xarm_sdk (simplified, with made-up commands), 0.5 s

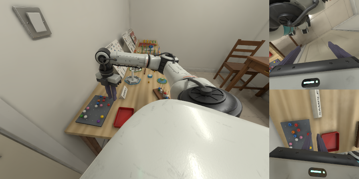R 439 -361 82, -1 0 -100, -100 -9 1, 24. L 195 285 290, 0 0 -100, 0 100 0, 128. Base. Head -60 39. Camera 113 -74 487, 39 -67 -64, -87 -50 0
right.set_servo_cartesian([438.8, -361.2, 82.4, 179.4, 0.3, -85.1])
right.set_gripper_position(158)
left.set_servo_cartesian([195.0, 284.9, 290.1, 180.0, 0.0, 180.0])
left.set_gripper_position(850)
base.move(0.0, 0.0, 0.0)
head.move(-59.9, 39.4)

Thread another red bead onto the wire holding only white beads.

right.set_servo_cartesian([468.2, -338.8, 51.3, 180.0, 0.3, -89.0])
left.set_servo_cartesian([194.6, 284.9, 289.9, 180.0, 0.0, 180.0])
base.move(0.0, -0.1, 0.0)
